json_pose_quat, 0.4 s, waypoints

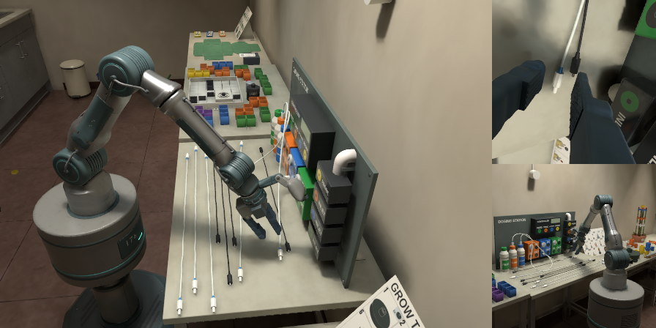R 679 16 82, 45 14 -88, 85 25 47, 34. Base. Camera 821 -759 849, -24 79 -56, 96 30 1
{"arm": {"position": [0.679, 0.016, 0.082], "rotation": [0.142, 0.579, 0.779, 0.194], "gripper": 0.034}, "base": [0.000, 0.000, 0.000]}

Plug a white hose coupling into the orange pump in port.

{"arm": {"position": [0.691, 0.010, 0.057], "rotation": [0.144, 0.578, 0.780, 0.195]}}
